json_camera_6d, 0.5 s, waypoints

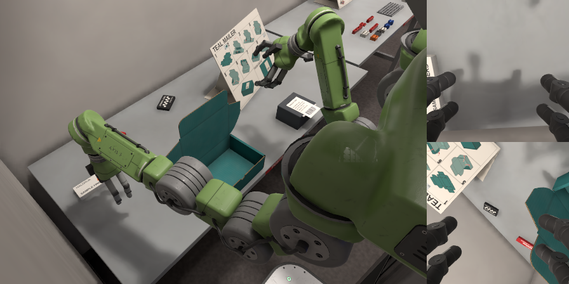R 155 -233 970, -47 20 86, 2 98 -22, 86, tips 18 -51 147, 18 51 147, -18 51 147, -18 -51 147. L -308 139 952, 2 69 73, 66 53 -53, 90, tips 19 53 147, 18 -53 147, -18 -53 147, -18 53 147. Base. Camera 893, -2 -68 -73
{"right": {"position": [0.155, -0.233, 0.970], "rotation": [0.883, 0.085, 0.462, 0.019, 0.976, -0.218], "gripper": 0.086, "thumb": [0.018, -0.051, 0.147], "index": [0.018, 0.051, 0.147], "middle": [-0.018, 0.051, 0.147], "ring": [-0.018, -0.051, 0.147]}, "left": {"position": [-0.308, 0.139, 0.952], "rotation": [0.747, -0.495, 0.443, 0.664, 0.532, -0.525], "gripper": 0.090, "thumb": [0.019, 0.053, 0.147], "index": [0.018, -0.053, 0.147], "middle": [-0.018, -0.053, 0.147], "ring": [-0.018, 0.053, 0.147]}, "base": [0.000, 0.000, 0.000]}

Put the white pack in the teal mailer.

{"right": {"position": [0.155, -0.233, 0.970], "rotation": [0.883, 0.085, 0.461, 0.019, 0.976, -0.217], "gripper": 0.086, "thumb": [0.018, -0.051, 0.147], "index": [0.018, 0.051, 0.147], "middle": [-0.018, 0.051, 0.147], "ring": [-0.018, -0.051, 0.147]}, "left": {"position": [-0.309, 0.139, 0.952], "rotation": [0.747, -0.496, 0.443, 0.664, 0.532, -0.525], "gripper": 0.090, "thumb": [0.019, 0.053, 0.147], "index": [0.018, -0.053, 0.147], "middle": [-0.018, -0.054, 0.147], "ring": [-0.018, 0.054, 0.147]}, "base": [0.103, 0.000, 0.001]}
